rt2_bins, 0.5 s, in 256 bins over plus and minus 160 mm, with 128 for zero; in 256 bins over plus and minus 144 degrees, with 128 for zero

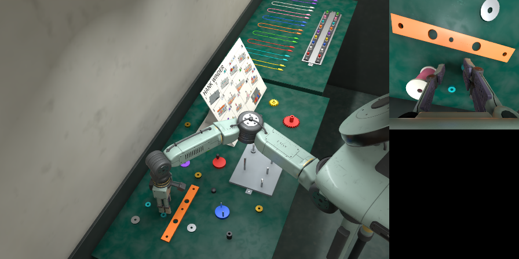R 685 351 42, 0 0 -100, -58 82 0, 40. Base. Camera -70 807 1361, 53 -44 -73, -69 -72 -6

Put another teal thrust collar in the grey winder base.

0 157 145 139 128 128 146 170 128 128 128
